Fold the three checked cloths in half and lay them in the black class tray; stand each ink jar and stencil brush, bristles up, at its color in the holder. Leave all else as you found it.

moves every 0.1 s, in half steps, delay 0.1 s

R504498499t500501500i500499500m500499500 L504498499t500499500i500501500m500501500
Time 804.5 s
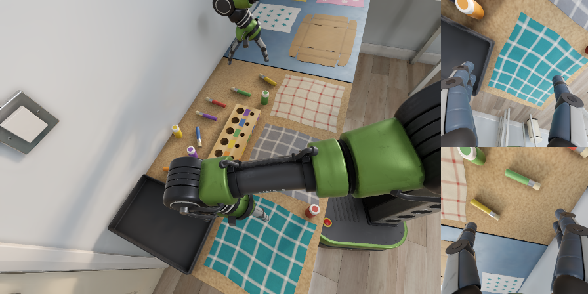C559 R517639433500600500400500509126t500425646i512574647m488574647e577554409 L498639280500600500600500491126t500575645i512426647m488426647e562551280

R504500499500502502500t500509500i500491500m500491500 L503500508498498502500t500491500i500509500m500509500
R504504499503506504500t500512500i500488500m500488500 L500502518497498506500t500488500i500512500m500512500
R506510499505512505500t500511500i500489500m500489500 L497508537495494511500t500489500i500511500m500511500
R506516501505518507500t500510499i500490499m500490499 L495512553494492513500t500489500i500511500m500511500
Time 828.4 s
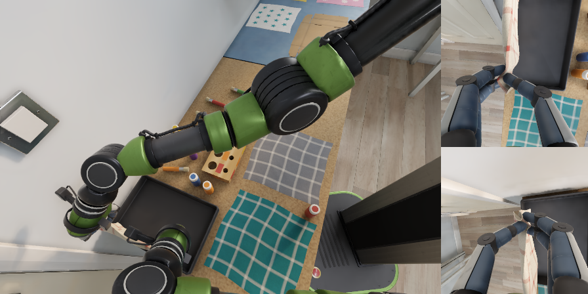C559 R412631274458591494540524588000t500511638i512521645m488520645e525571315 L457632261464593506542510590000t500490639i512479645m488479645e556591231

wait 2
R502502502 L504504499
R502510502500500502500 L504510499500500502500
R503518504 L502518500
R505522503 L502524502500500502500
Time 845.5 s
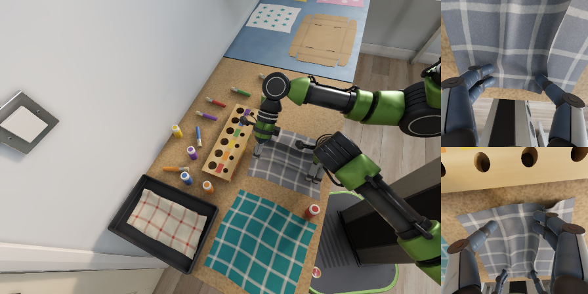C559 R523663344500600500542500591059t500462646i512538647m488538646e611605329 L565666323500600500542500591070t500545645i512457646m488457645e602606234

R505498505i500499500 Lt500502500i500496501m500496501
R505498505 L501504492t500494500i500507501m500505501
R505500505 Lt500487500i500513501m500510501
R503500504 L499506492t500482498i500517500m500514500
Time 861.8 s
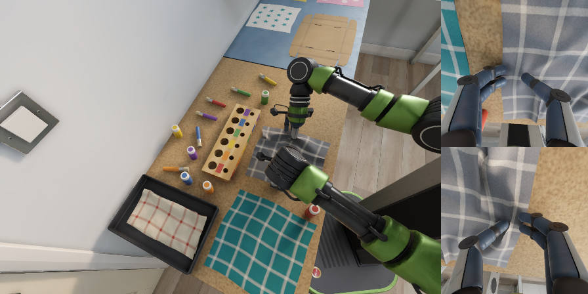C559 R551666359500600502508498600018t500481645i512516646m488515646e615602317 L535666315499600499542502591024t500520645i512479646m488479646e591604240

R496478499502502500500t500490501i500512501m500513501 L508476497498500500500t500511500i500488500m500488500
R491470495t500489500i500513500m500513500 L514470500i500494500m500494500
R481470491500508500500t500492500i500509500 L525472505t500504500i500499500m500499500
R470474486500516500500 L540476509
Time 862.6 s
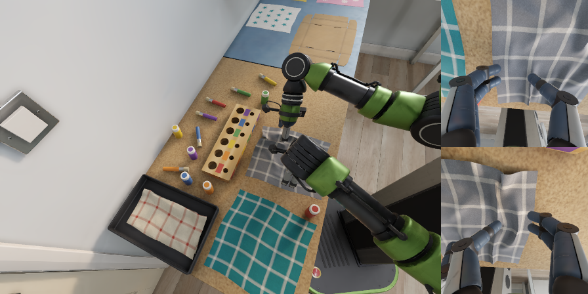C559 R541659355501600503524497597043t500469645i512530647m488530646e615603322 L547660318499600497542503591044t500531645i512470646m488470647e596605238

R445498467500524502500 L566498523
R443502465498522502500 L568504525
R445506465498520502500 L568508525
R449510467498518502500 L562512524
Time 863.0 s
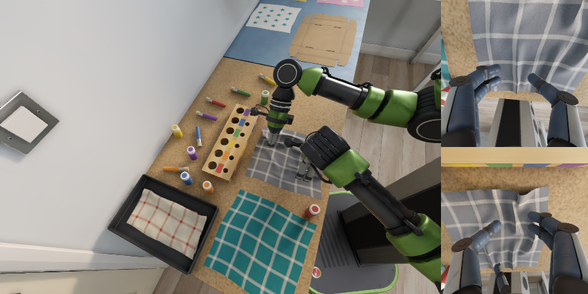C559 R531659350501600503537497593043t500469645i512530647m488530646e614604326 L558660322499600497542503591044t500531645i512470646m488470647e599605237

R458516471 L551516519
R471522480498508500500 L538524513
R484526488 L523528507
R493526495 L512528502
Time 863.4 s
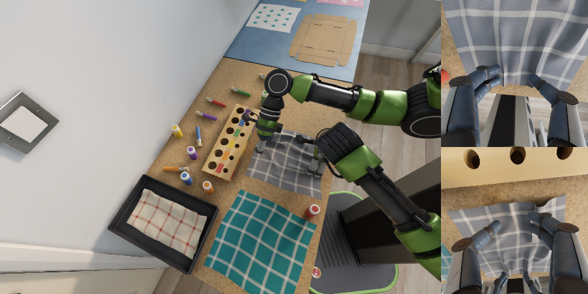C559 R525663346502600502542498591043t500469645i512530647m488530646e612605329 L565664325499600497542503591044t500531645i512470646m488470647e601605236

R497522496500500502500 L506522499
R500518498 L504516497
R502512498 L502512498
R504510499 L502512498t500500501
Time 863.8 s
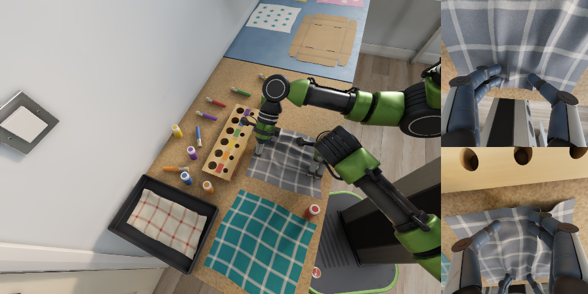C559 R524666346501600502542498591043t500470645i512529647m488530646e611605329 L565666325500600497542503591044t500531645i512470646m488470647e601605236

R504510499 L502512498
Lt500501501
Rt500499501i500501500
Rm500501501 Lt500502501
Rt500498501 Lm500502500
Lt500503502
Rt500503501i500496500m500496500 Lt500498501i500504500m500505500
Rt500504500m500495500 Lt500496501i500505500
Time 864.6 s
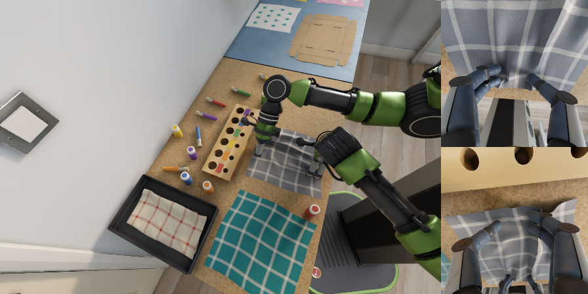C559 R524666345500600501542499591043t500470645i512530646m488530647e612605329 L566666325500600498542502591043t500530645i512470646m488469647e601605236

Ri500495500 Lt500496500m500505500
Rt500499500i500495500m500495500 Lt500495500i500505500m500505500
Ri500495500m500495500 Li500504500m500505500
Ri500495500m500494500 Li500504500
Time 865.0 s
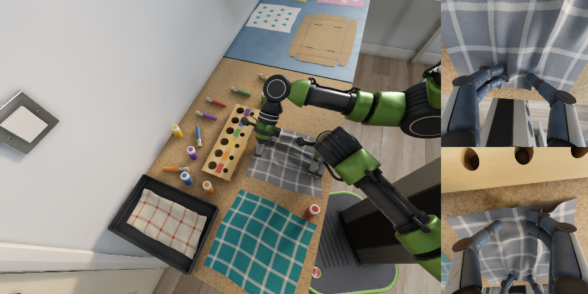C559 R524666345500600501542499591039t500470645i512525646m488527647e612605329 L566666326500600498542502591038t500528645i512475646m488472647e601605236

Ri500495500 Lt500495500i500504500m500501500
Ri500495500m500498500 Li500504500
Ri500495500m500499499 Li500504500
Rt500500501i500495500 Lt500499500i500504500
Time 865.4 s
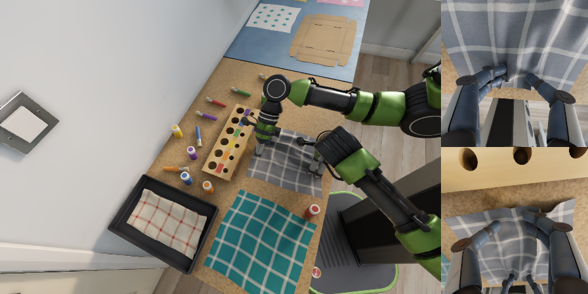C559 R524666346500600502542498591038t500469645i512521647m488526647e612605329 L566666326500600498542502591035t500528646i512479646m488471647e601605236

Ri500495500m500499500 Li500504500
Rt500504500i500496499m500497500 Li500504500
Rt500515496i500488496m500489497 Lt500500501i500504500m500501500
Rt500525491i500480492m500481494 Li500504500
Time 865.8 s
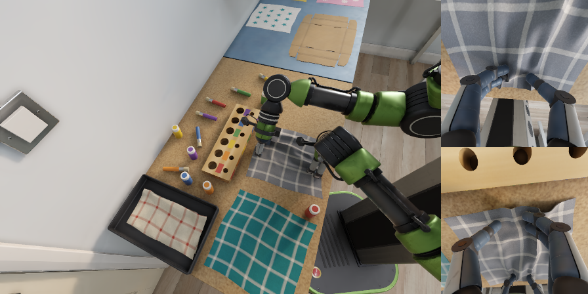C559 R524666346500600502542499591036t500469645i512520647m488524646e612605329 L566666326500600498542502591034t500528645i512483646m488471647e601605236

Rt500527490i500480492m500481493 Li500505500
Rt500522492i500485494m500485495 Li500505500
Rt500512496i500489497m500489497 Li500505500
Rm500492499 Li500506500
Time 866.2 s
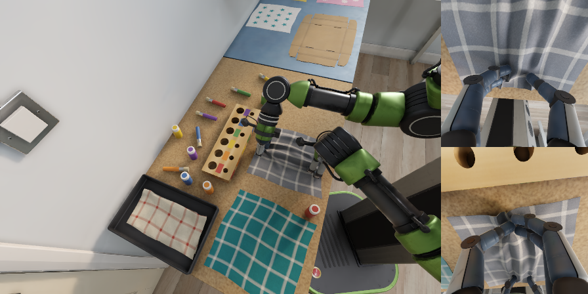C559 R525667345501600502542498591000t500492638i512503641m488506640e612605329 L566666326500600498542501591032t500529646i512486647m488472647e601605236

R500500500t500509497i500489497m500492498 Lt500495498i500504498m500504499
Rt500511496i500488496m500492498 Lt500484495i500511495m500512497
Rt500512495i500487495m500491497 Lt500474490i500518491m500519494
L501512496t500473490i500519491m500519494
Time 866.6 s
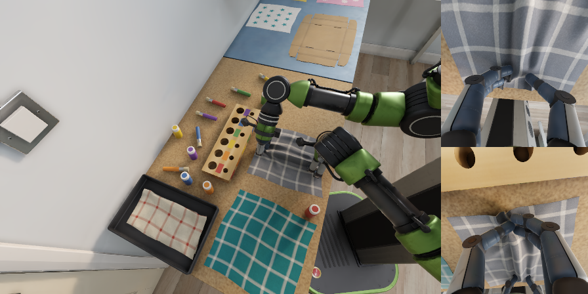C559 R525667346501600502542498591000t500492640i512502643m488504642e612605329 L566667326500600498542502591022t500524644i512492645m488477645e601605236

Rt500513494i500487494m500490496 Li500514494m500517495
Ri500486494 Lt500488496i500512496m500514497
Rt500514494 L502504500t500488495i500513495
Rm500490495 Lt500487495i500514495m500506499
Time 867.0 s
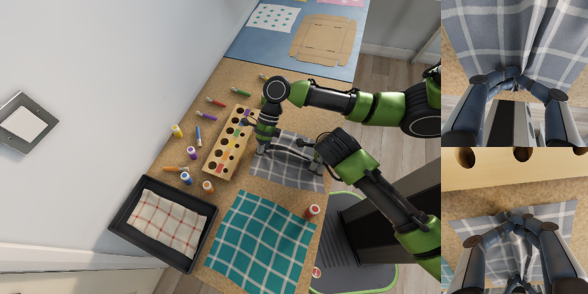C559 R525667346501600502542498591000t500492640i512502643m488503643e612605329 L565667325499600497542503591000t500510640i512498642m488492641e601605236

Ri500486493 L502506500500500500500t500486494i500516494m500506498
Rt500515493i500485493m500489495 Lm500506498
Lt500485493i500517493m500507497
hold
Rt500515492m500488494
Ri500484492 Lt500484492
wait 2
R500498500 L502500498
R500490500 L502492498
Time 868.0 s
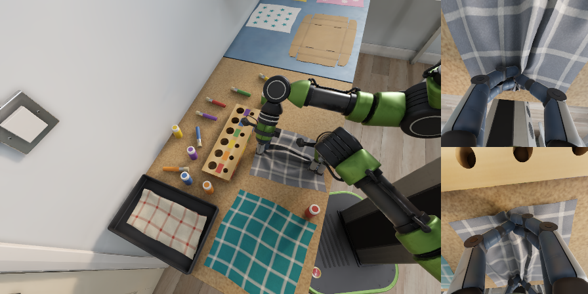C559 R525667346501600502542498591000t500492641i512502644m488504643e612605329 L566667325499600497542503591000t500510641i512498644m488494642e601605236

R500476500 L502480500i500518492
R500464498t500516492 L502466500m500507498
R502456498 L502456500
R502452498 L502452498t500483492i500518491
